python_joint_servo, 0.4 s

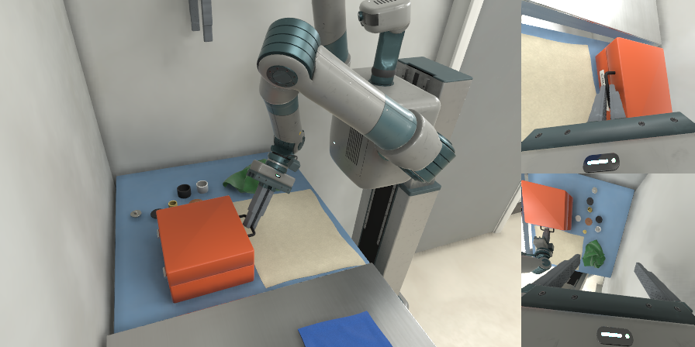R joints 166 -17 146 82 22 95 146, 504 -279 513, 0 0 -100, 9 -100 0, 128. L joints 129 -3 -132 139 -104 73 54, 472 115 93, 54 36 -76, 81 3 59, 8. Torso joints 656. Base. Camera 673 789 749, -26 -78 -57, -95 31 2
right.servo_j([2.889, -0.302, 2.556, 1.426, 0.391, 1.652, 2.553])
right.gripper.move(0.128)
left.servo_j([2.248, -0.051, -2.299, 2.431, -1.807, 1.280, 0.938])
left.gripper.move(0.008)
torso.move(0.656)
base.move(0.000, 0.000, 0.000)

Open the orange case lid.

right.servo_j([2.889, -0.302, 2.556, 1.427, 0.391, 1.651, 2.553])
left.servo_j([2.317, -0.010, -2.264, 2.422, -1.742, 1.267, 0.845])
